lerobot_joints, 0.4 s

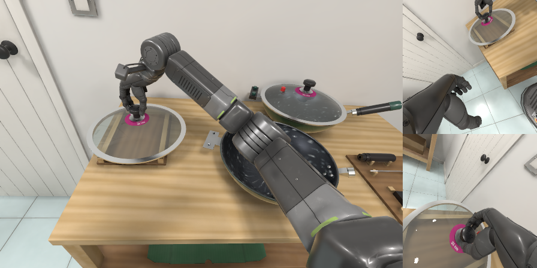R joints 84 23 -48 68 58 -80 6, 679 -147 115, 1 1 -100, 90 43 1, 33, tips 15 23 124, 24 72 125, 5 71 125, -10 43 56, -22 42 51. L joints 96 55 -52 113 90 -107 36, 422 240 202, -25 9 -97, -91 33 26, 67, tips 15 -6 124, 21 -88 126, 4 -87 125, -12 -88 122, -27 -87 110. Torso joints 205. Base. Head -30 33. Camera 136 -43 460, 65 -42 -64, -50 -87 7
{"right_j1.pos": 83.9, "right_j2.pos": 23.4, "right_j3.pos": -47.6, "right_j4.pos": 67.6, "right_j5.pos": 57.6, "right_j6.pos": -79.8, "right_j7.pos": 6.1, "right_grip.pos": 35, "right_thumb_x.pos": 14.8, "right_thumb_y.pos": 23.0, "right_thumb_z.pos": 124.2, "right_index_x.pos": 23.6, "right_index_y.pos": 71.6, "right_index_z.pos": 125.4, "right_middle_x.pos": 5.1, "right_middle_y.pos": 70.8, "right_middle_z.pos": 125.5, "right_ring_x.pos": -9.7, "right_ring_y.pos": 42.6, "right_ring_z.pos": 55.8, "right_little_x.pos": -22.0, "right_little_y.pos": 41.7, "right_little_z.pos": 51.1, "left_j1.pos": 95.9, "left_j2.pos": 55.0, "left_j3.pos": -51.8, "left_j4.pos": 113.4, "left_j5.pos": 90.4, "left_j6.pos": -106.8, "left_j7.pos": 36.2, "left_grip.pos": 69, "left_thumb_x.pos": 14.5, "left_thumb_y.pos": -5.9, "left_thumb_z.pos": 124.4, "left_index_x.pos": 21.2, "left_index_y.pos": -87.8, "left_index_z.pos": 125.6, "left_middle_x.pos": 4.1, "left_middle_y.pos": -87.3, "left_middle_z.pos": 125.2, "left_ring_x.pos": -12.1, "left_ring_y.pos": -87.5, "left_ring_z.pos": 122.0, "left_little_x.pos": -27.0, "left_little_y.pos": -86.9, "left_little_z.pos": 109.8, "t1.pos": 204.8, "forward.pos": 0.0, "left.pos": 0.0, "turn_left.pos": 0.0, "pan.pos": -30.0, "tilt.pos": 33.1}

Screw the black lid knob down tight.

{"right_j1.pos": 83.4, "right_j2.pos": 23.1, "right_j3.pos": -49.0, "right_j4.pos": 70.1, "right_j5.pos": 51.2, "right_j6.pos": -81.6, "right_j7.pos": 18.2, "right_grip.pos": 19, "right_thumb_x.pos": 18.6, "right_thumb_y.pos": 57.4, "right_thumb_z.pos": 112.3, "right_index_x.pos": 21.3, "right_index_y.pos": 52.6, "right_index_z.pos": 120.2, "right_middle_x.pos": 5.1, "right_middle_y.pos": 53.0, "right_middle_z.pos": 119.1, "right_ring_x.pos": -9.9, "right_ring_y.pos": 42.1, "right_ring_z.pos": 56.3, "right_little_x.pos": -21.4, "right_little_y.pos": 40.8, "right_little_z.pos": 51.8, "left_j1.pos": 96.0, "left_j2.pos": 54.9, "left_j3.pos": -51.8, "left_j4.pos": 113.3, "left_j5.pos": 90.3, "left_j6.pos": -106.9, "left_j7.pos": 36.2, "left_grip.pos": 69, "left_thumb_x.pos": 14.7, "left_thumb_y.pos": -6.4, "left_thumb_z.pos": 124.4, "left_index_x.pos": 21.1, "left_index_y.pos": -88.4, "left_index_z.pos": 125.5, "left_middle_x.pos": 4.2, "left_middle_y.pos": -87.8, "left_middle_z.pos": 125.2, "left_ring_x.pos": -12.1, "left_ring_y.pos": -87.5, "left_ring_z.pos": 122.0, "left_little_x.pos": -27.6, "left_little_y.pos": -90.2, "left_little_z.pos": 108.3, "t1.pos": 204.6, "forward.pos": -0.1, "left.pos": -0.1, "turn_left.pos": 0.0, "pan.pos": -30.0, "tilt.pos": 33.1}
